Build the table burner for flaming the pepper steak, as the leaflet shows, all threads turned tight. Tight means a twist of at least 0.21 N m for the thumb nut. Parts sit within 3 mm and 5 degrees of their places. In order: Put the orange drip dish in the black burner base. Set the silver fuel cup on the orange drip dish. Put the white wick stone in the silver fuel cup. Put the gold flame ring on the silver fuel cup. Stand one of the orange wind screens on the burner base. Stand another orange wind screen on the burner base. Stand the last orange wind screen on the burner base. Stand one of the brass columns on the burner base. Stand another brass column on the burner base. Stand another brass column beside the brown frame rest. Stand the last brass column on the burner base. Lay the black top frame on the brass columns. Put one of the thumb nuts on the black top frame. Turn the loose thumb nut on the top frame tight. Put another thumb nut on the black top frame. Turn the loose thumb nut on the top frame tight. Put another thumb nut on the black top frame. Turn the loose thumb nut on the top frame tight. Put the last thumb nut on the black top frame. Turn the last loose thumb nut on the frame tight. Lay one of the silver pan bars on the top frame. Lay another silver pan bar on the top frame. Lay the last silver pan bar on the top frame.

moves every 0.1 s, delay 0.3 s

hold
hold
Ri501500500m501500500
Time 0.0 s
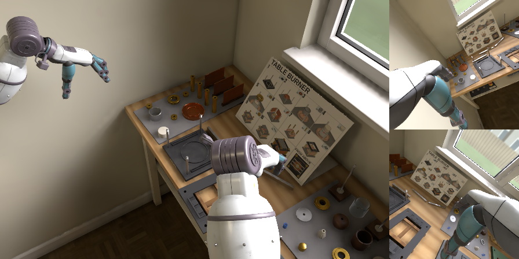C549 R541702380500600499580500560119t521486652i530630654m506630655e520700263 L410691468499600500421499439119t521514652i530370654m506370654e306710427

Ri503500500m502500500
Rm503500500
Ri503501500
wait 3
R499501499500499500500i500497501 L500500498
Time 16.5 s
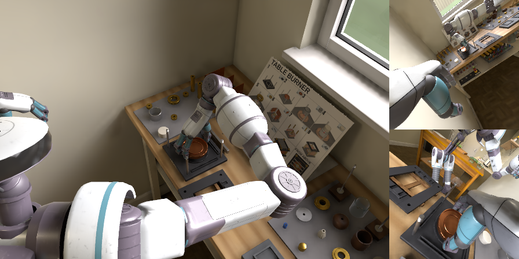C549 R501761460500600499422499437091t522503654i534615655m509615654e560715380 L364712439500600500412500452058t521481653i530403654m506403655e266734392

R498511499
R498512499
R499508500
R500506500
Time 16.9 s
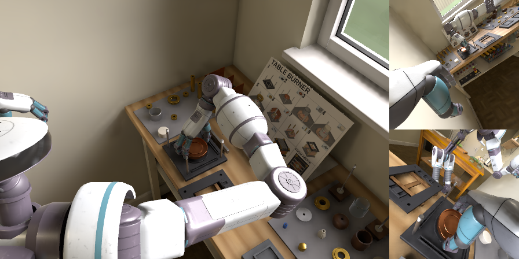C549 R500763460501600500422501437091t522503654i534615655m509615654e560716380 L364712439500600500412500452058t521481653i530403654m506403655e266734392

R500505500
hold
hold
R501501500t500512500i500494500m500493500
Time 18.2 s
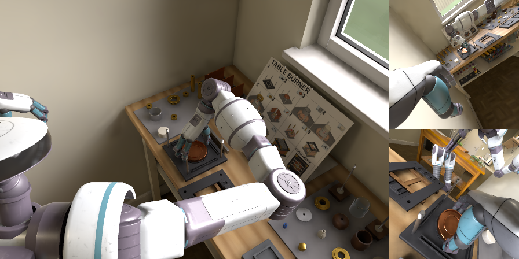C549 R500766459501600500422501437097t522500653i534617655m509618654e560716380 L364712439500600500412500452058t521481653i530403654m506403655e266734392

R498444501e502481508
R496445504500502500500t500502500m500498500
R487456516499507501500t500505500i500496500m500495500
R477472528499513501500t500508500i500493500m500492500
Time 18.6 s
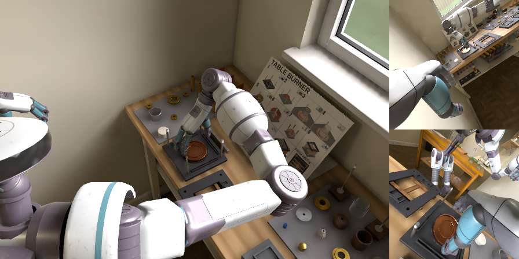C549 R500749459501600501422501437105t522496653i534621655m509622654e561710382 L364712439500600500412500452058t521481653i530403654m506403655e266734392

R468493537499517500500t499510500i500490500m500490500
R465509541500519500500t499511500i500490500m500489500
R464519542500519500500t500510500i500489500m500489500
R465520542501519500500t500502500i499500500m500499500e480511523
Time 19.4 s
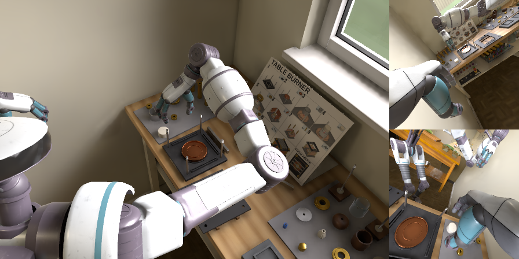C549 R480740483501600499405501470075t521511653i533607655m509606654e547714401 L364712439500600500412500452058t521481653i530403654m506403655e266734392

R465521541502519500500t500511500i500496500m500495500
R467521539502518500500t499500500i500498500m500499500
R476521528502513500500t500497500
R486519517502508500500
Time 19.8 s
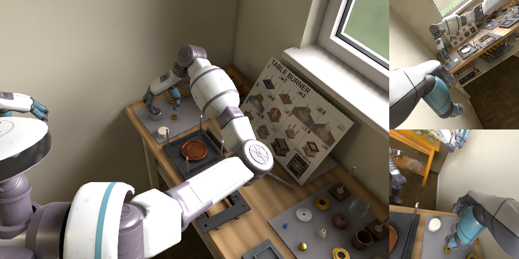C549 R466747500501600499400501496068t522515653i534604655m509603655e537718410 L364712439500600500412500452058t521481653i530403654m506403655e266734392

R495513507t500497500
R499506502
hold
hold
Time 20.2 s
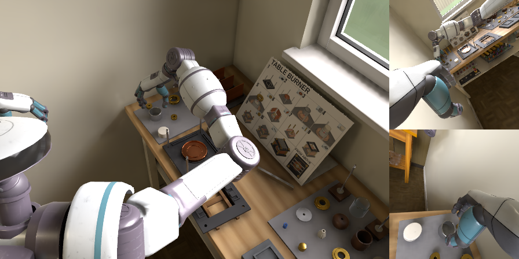C549 R457755510501600500401501513066t521515653i534602655m509602655e531721414 L364712439500600500412500452058t521481653i530403654m506403655e266734392

hold
R501512499
R502522499e501506496
R502529499499500501500e501508495
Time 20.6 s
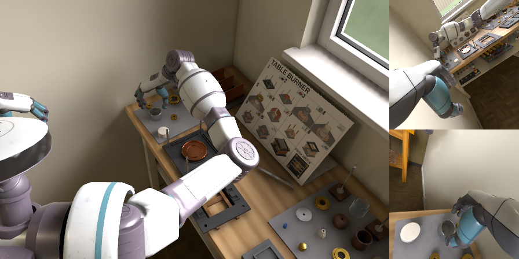C549 R457756510501600501401501513067t521514653i534602655m509602655e531722413 L364712439500600500412500452058t521481653i530403654m506403655e266734392

R501523501e500507496
R500516500e499506497
Re499503499
hold
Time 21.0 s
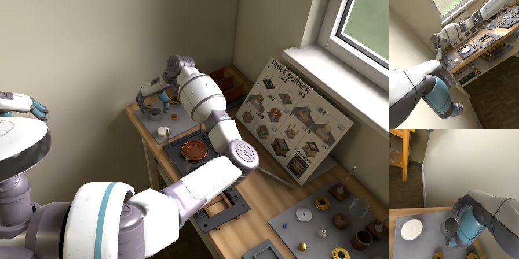C549 R458764510500600500401500513067t521514653i534602655m509602655e532724412 L364712439500600500412500452058t521481653i530403654m506403655e266734392

R500500499t500502500i500498500m500498500
Rt500505500i500495500m500495500
hold
Rt500505500i500495500m500495500
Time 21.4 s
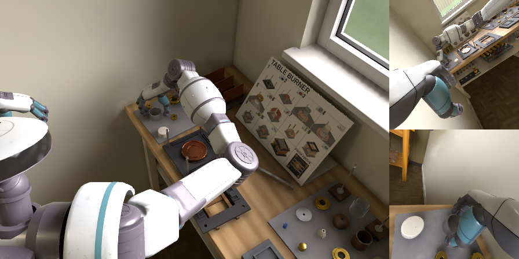C549 R458766510500600500401500513067t521514653i534602655m509602655e531725411 L364712439500600500412500452058t521481653i530403654m506403655e266734392

Rt500504500i500494500m500495500
Rt500504500i500494500m500495500
Rt500504500i500494500m500495500
Rt500504500i500494500m500495500
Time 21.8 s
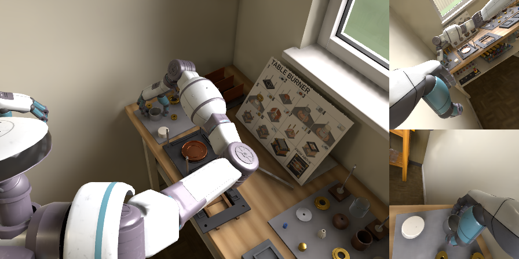C549 R458766510500600500401500513056t522519653i534596655m509596655e531725411 L364712439500600500412500452058t521481653i530403654m506403655e266734392

Rt500499500i500499500m500495500
Rt500504499i500497499m500499499
Rt501512498i499495498m500497498
Rt501519497i499492498m500494498
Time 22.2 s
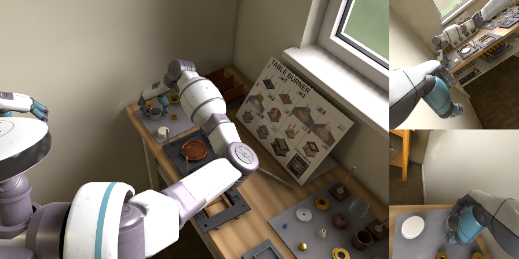C549 R458766510500600500401500513049t521520654i534590655m509590655e531725411 L364712439500600500412500452058t521481653i530403654m506403655e266734392

Rt501518497i499491498m500493498
Rt501518497i499490498m500492498
hold
hold
Re503494501
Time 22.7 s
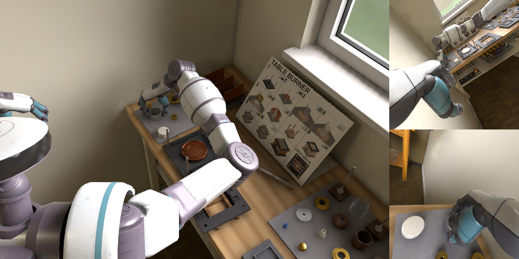C549 R458766510500600500401500513046t522523653i534590654m509590654e531725411 L364712439500600500412500452058t521481653i530403654m506403655e266734392

Re508484502
Re511476503
Re511474503
Re510474503
Re509474503
Re507474504
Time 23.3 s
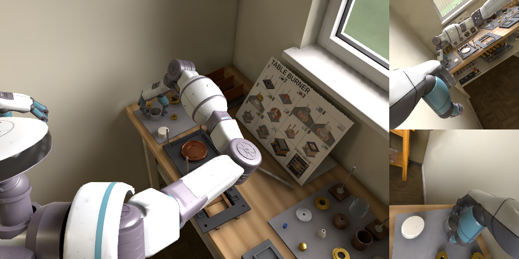C549 R458767510500600500401500513046t522523653i534590654m509590654e535717412 L364712439500600500412500452058t521481653i530403654m506403655e266734392

R500499500e506474504
Re505478503
hold
hold
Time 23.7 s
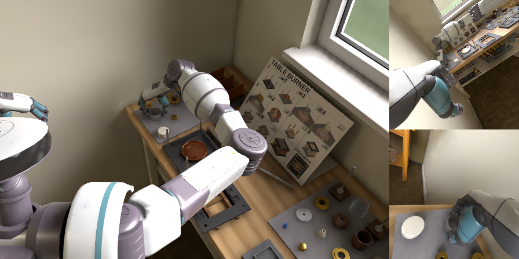C549 R458767510500600500401500513046t522523653i534590654m509590654e538707414 L364712439500600500412500452058t521481653i530403654m506403655e266734392

hold
R502489499
R505478495500501499500
R516474481
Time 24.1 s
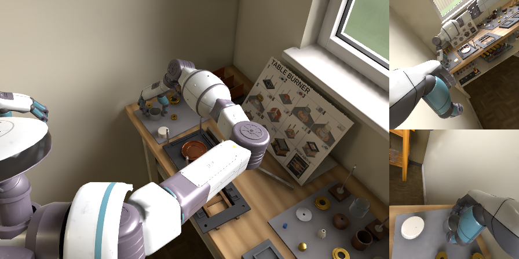C549 R458766510500600500401500513046t522523653i534590654m509590654e539704414 L364712439500600500412500452058t521481653i530403654m506403655e266734392

R528480465500502500500e534487467
R537485456500503501500e541488456
R538485455500503501500e539487454
R537487455499503500500
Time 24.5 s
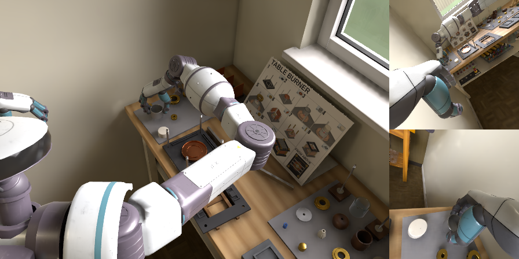C549 R463758503501600500401501514046t522523653i534590654m509590654e546700408 L364712439500600500412500452058t521481653i530403654m506403655e266734392

R536486456499503500500
R537487455
R537486455499502500500
R538487455499503500500
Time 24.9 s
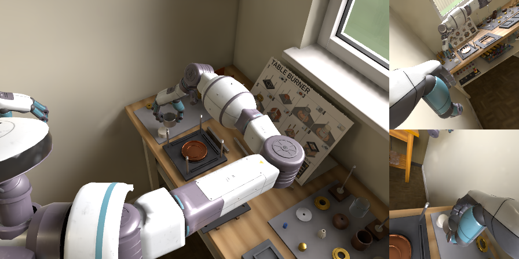C549 R478753485500600501402500519046t522523653i534590654m509590654e561695388 L364712439500600500412500452058t521481653i530403654m506403655e266734392

R537489457499503500500
R532504461499502500500e517485454
R525519469
R515528483499501500500
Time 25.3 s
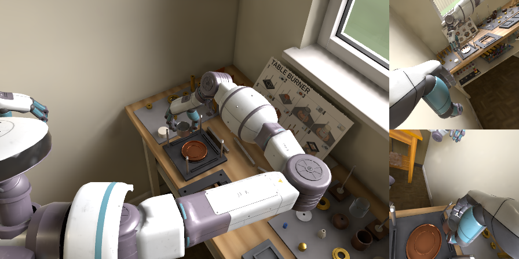C549 R493747468500600501403500523046t522523653i534590654m509590654e571690367 L364712439500600500412500452058t521481653i530403654m506403655e266734392

R506526494
R500517500
hold
hold
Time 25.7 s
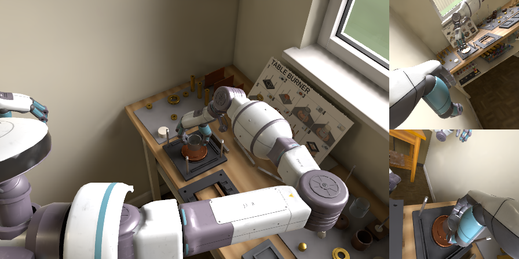C549 R500756459500600500403500524046t522523653i534590654m509590654e574688358 L364712438500600500412500452058t521481653i530403654m506403655e266734392

hold
hold
R500506500
R501511500500500501500
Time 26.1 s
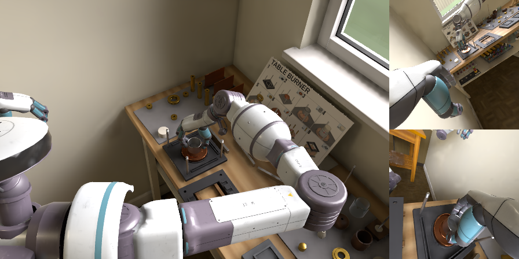C549 R499758459500600500403500524046t522523653i534590654m509590654e574688358 L364712439500600500412500452058t521481653i530403654m506403655e266734392

R501512500
R501508500
R499506500
R499505500
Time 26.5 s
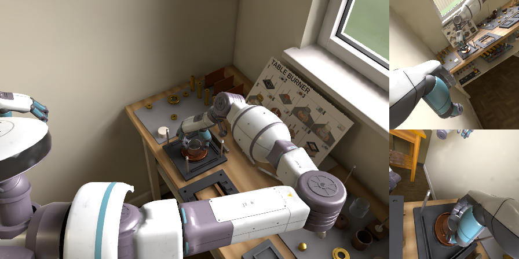C549 R500761459500600500403500524046t522523653i534590654m509590654e574689358 L364712439500600500412500452058t521481653i530403654m506403655e266734392

R500503500
hold
hold
R500501500
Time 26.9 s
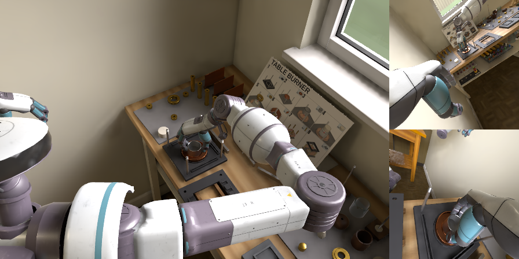C549 R499763459500600500403500524046t522523653i534590654m509590654e574690358 L364712439500600500412500452058t521481653i530403654m506403655e266734392

R500502500
hold
R500502500
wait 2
Rt500509499i499495499m500496499
R500501500t500499500i500499500m500499500
Ri500501500m500501500
hold
Rt501500500i500501500m500502500
R500498500t500499500i500501500
R500489500t500496500i500506500m500505500
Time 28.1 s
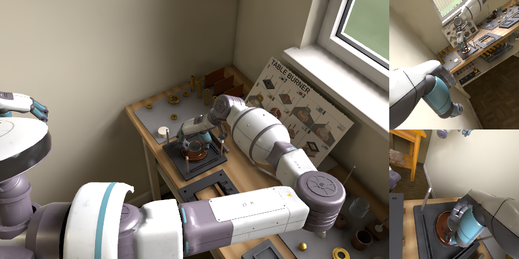C549 R500763459500600500403500524049t521521653i534591654m509591654e574690358 L364712439500600500412500452058t521481653i530403654m506403655e266734392

R500477500t500494500i500508500m500506500
R499463501t500497500i500506500
R497453502t500501500i500501500m500502500
R489452510500499500500e497492513
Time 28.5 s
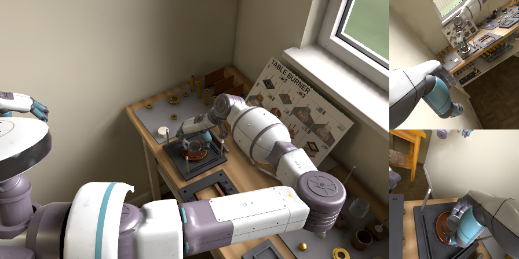C549 R500759459500600500403500524057t521518653i534596654m509596654e574689358 L364712439500600500412500452058t521481653i530403654m506403655e266734392

R479460519500498500500e492496529
R468475530500496500500
R462491535499496500500
R459500538500496500500
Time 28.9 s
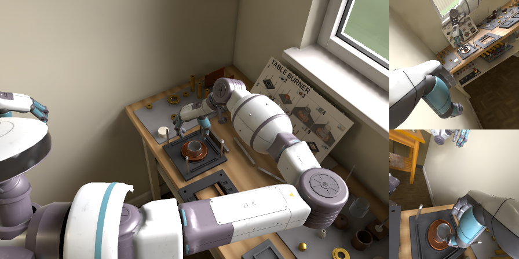C549 R496741463499600501403499523058t522519653i534597654m509598654e573686362 L364712438500600500412500452058t521481653i530403654m506403655e266734392

R460505537500496499500
R461512535500496499500
R464520532501497500500e475512541
R473533525501498500500e480513529
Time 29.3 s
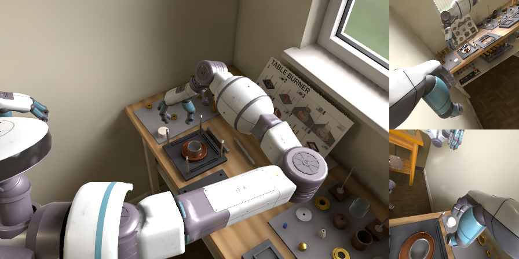C549 R480740477500600500402500517058t522519653i534597654m509598654e565691382 L364712439500600500412500452058t521481653i530403654m506403655e266734393

R483541517501498500500e486514517
R493539507
R498529502
R501515499
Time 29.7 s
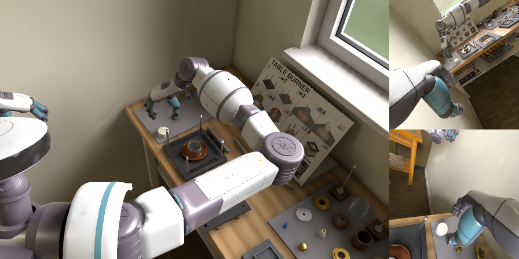C549 R469751488500600499401501513058t522519653i534597654m509598654e556696396 L364712439500600500412500452058t521481653i530403654m506403655e266734392

hold
R500499500
hold
hold
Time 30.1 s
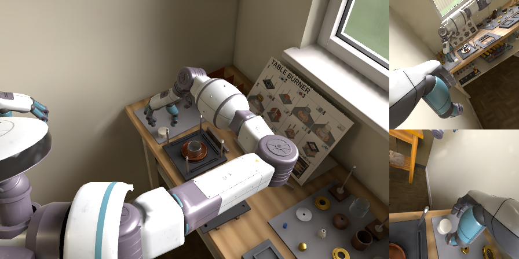C549 R468759488500600500401500513058t522519653i534597654m509598654e555699396 L364712439500600500412500452058t521481653i530403654m506403655e266734392

hold
R500508494
R499515489
R500521490
R501519496
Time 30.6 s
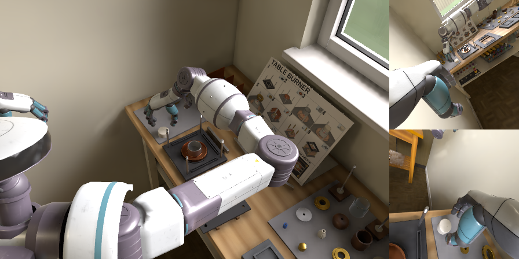C549 R468759488500600500401500513058t522519653i534597654m509598654e555699396 L364712439500600500412500452058t521481653i530403654m506403655e266734392

R501513499
R500506500
hold
Rt500502500i500498500m500499500
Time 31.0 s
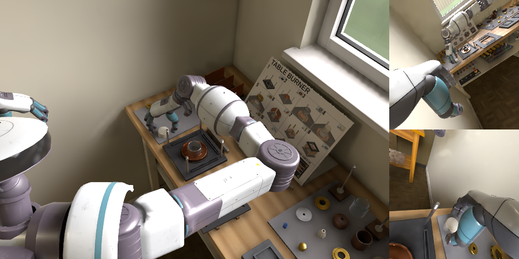C549 R468767485500600500401500513058t522519653i534597654m509598654e556702394 L364712439500600500412500452058t521481653i530403654m506403655e266734392

Rt500505500i500495500m500495500
hold
Rt500504500i500495500m500495500
Rt500504500i500495500m500496500
Ri500495500m500496500
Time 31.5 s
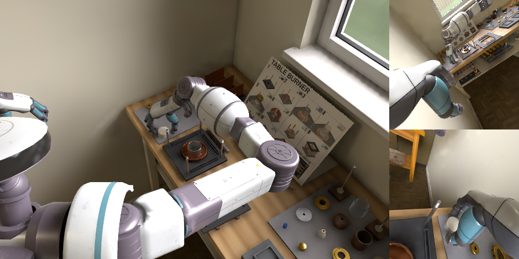C549 R468767485500600500401500513051t522522653i534593654m509594654e556702394 L364712439500600500412500452058t521481653i530403654m506403655e266734392

Rt500504500i500495500m500496500
Rt499504500i500495500m500496500
Rt499504500i500495500m500496500
Rt500499500i500501500m500496500
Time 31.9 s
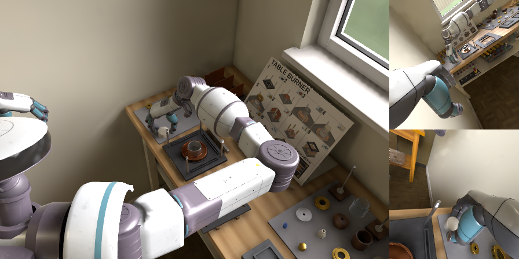C549 R468767485500600500401500513042t522526653i534588654m509589654e556702394 L364712439500600500412500452058t521481653i530403654m506403655e266734392

Rt500502500i499499500m501500500
Rt501506499i499498499m500499499
Rt501509498i499496499m500499499
Rm500498499
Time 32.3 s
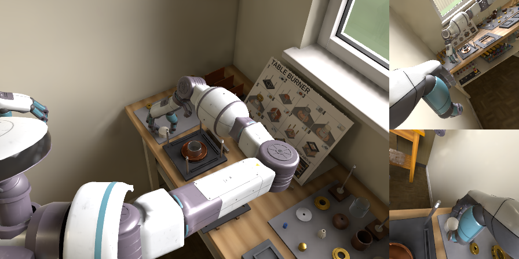C549 R468767485500600500401500513039t521526653i534586655m509586655e556702394 L364712439500600500412500452058t521481653i530403654m506403655e266734392

Rt500507499i500496499m500497499
Ri500495499
hold
hold
R500489500
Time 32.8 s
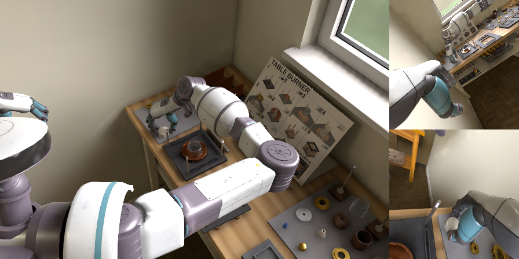C549 R468767485500600500401500513037t521528653i534586654m509587654e556702394 L364712439500600500412500452058t521481653i530403654m506403655e266734392

R500477500t501508499e503489500
R500461500m500496499e504484500
R500452498e504481500
R504446496500501500500t501509498i499495499e506480496
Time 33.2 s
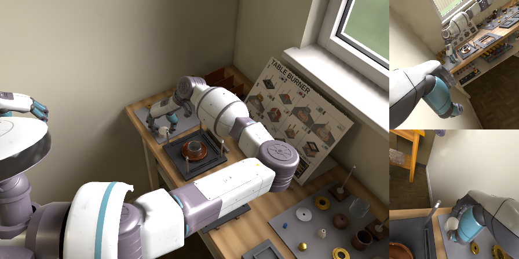C549 R468764485500600500401500513037t521528653i534586654m509587654e556701394 L364712439500600500412500452058t521481653i530403654m506403655e266734392

R511449491e510480490
R524463481499502500500
R535478472499504500500
R542491467500504500500
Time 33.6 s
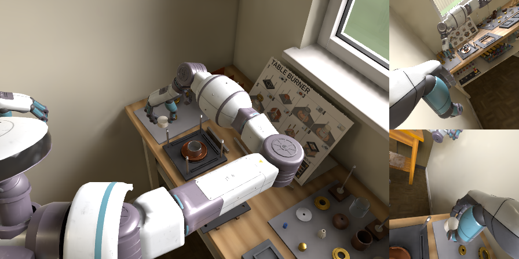C549 R469745484500600501401500514037t521528653i534586654m509586654e559693392 L364712439500600500412500452058t521481653i530403654m506403655e266734392

R543500465500504501500
R542505464499504501500
R541508466499504500500
R533520473499503500500
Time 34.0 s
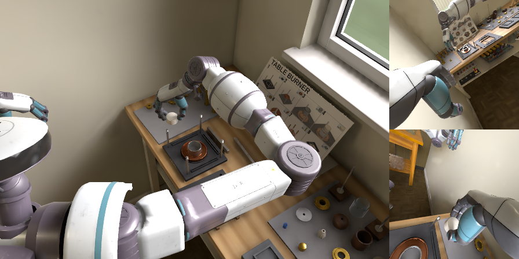C549 R483737473500600501402500518037t521529653i534586654m509586654e568689375 L364712439500600500412500452058t521481653i530403654m506403655e266735392

R524532481499503500500e508495472
R513535491
R505526498
R499515500
